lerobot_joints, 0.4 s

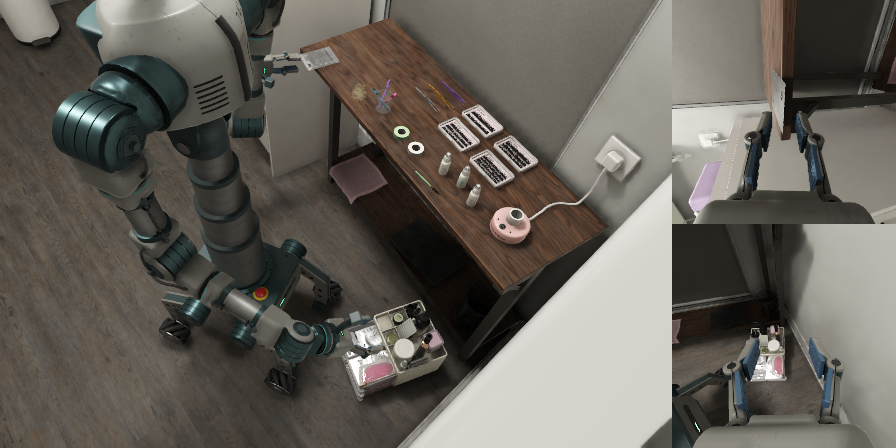R joints -1 0 6 83 54 -52 106, 476 -145 689, 59 57 -56, 70 -71 1, 64. L joints -1 -15 129 91 89 -79 -7, -76 557 769, 63 74 -23, -15 -18 -97, 31. Torso joints 410. Base. Camera 535 -558 1772, -20 51 -84, 91 41 3
{"right_j1.pos": -1.3, "right_j2.pos": 0.2, "right_j3.pos": 6.2, "right_j4.pos": 83.1, "right_j5.pos": 53.8, "right_j6.pos": -52.4, "right_j7.pos": 105.7, "right_grip.pos": 67, "left_j1.pos": -1.3, "left_j2.pos": -15.1, "left_j3.pos": 129.4, "left_j4.pos": 90.8, "left_j5.pos": 89.5, "left_j6.pos": -79.3, "left_j7.pos": -7.1, "left_grip.pos": 32, "t1.pos": 409.6, "forward.pos": 0.0, "left.pos": 0.0, "turn_left.pos": 0.0}

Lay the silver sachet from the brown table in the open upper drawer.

{"right_j1.pos": -1.3, "right_j2.pos": 0.2, "right_j3.pos": 6.2, "right_j4.pos": 83.1, "right_j5.pos": 53.8, "right_j6.pos": -52.3, "right_j7.pos": 105.7, "right_grip.pos": 67, "left_j1.pos": 0.0, "left_j2.pos": -13.4, "left_j3.pos": 128.1, "left_j4.pos": 90.6, "left_j5.pos": 87.3, "left_j6.pos": -77.6, "left_j7.pos": -6.8, "left_grip.pos": 32, "t1.pos": 409.8, "forward.pos": 0.0, "left.pos": 0.0, "turn_left.pos": 0.0}
